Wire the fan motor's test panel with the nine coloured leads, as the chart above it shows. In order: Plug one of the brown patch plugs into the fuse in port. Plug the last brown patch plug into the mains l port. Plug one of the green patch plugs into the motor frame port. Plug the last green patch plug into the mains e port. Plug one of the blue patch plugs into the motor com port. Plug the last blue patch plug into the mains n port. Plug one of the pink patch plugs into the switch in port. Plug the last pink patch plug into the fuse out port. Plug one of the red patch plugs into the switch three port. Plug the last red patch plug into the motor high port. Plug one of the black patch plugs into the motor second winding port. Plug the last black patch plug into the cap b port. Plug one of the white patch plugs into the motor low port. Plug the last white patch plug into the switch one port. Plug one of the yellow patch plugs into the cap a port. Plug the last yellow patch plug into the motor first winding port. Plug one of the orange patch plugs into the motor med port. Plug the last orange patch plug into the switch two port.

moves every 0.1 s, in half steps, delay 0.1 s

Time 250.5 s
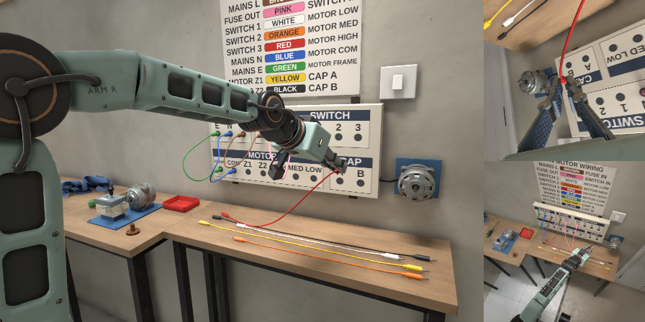C513 R554545426562553558432499573010e447497327

R536450547501470496500
R553450554503466496500
R553462548505468497500
R539476531505476497500
R520486516502488498500
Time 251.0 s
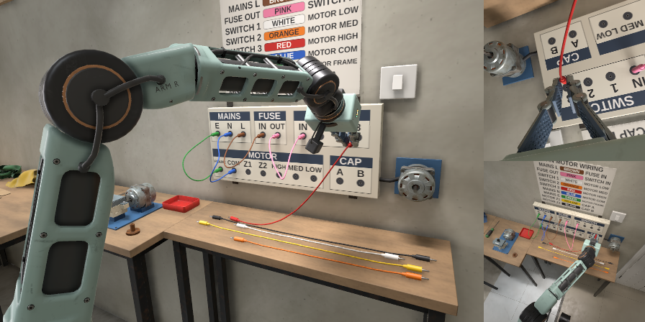C513 R566534438545550574415500552010e462501336

hold
R500500500
hold
hold
hold
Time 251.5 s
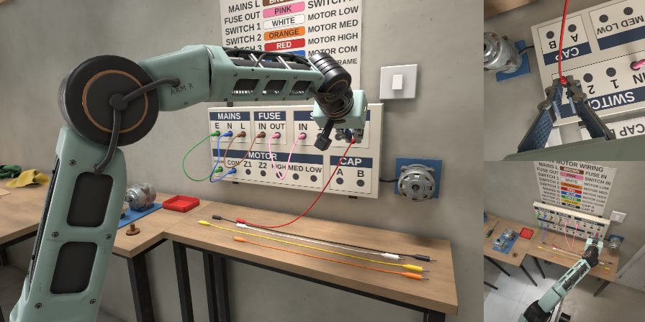C513 R567533439544550575414500551010e464501337

R508498512
R515498521500498500500
R514500523
R511498518
R506498511
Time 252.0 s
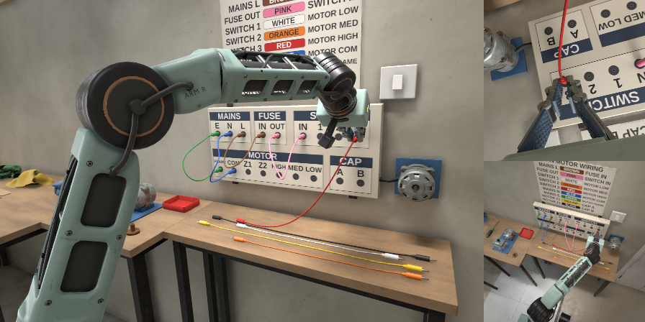C513 R569533443543551575413500550010e468503340

hold
hold
R509500516505500497500
R516500527
R517500529505500497500
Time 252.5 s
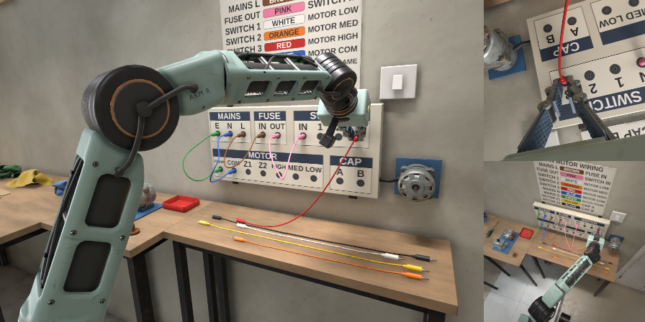C513 R570533444543550575413500550010e469504341

R518502534
R515502529505502497500
R509502518
R505502509502500498500
R500502500500500500500
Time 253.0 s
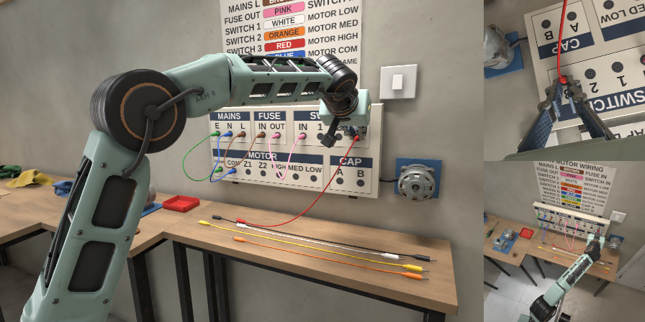C513 R571533446544549575414500550010e470504342

R498502498
R498502500498500502500
R498502500498500502500
hold
R498502500500500502510
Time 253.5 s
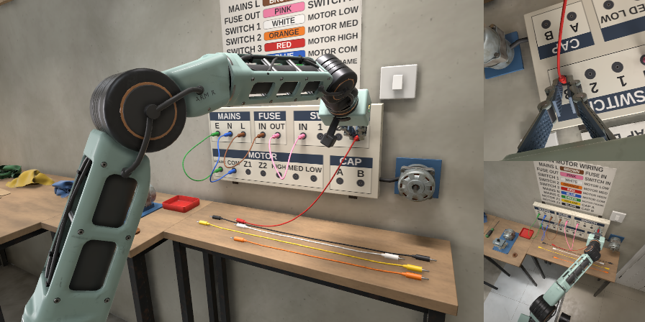C513 R571533446544549575414500550010e470504342

hold
R500500500
hold
R500496498
R490484486
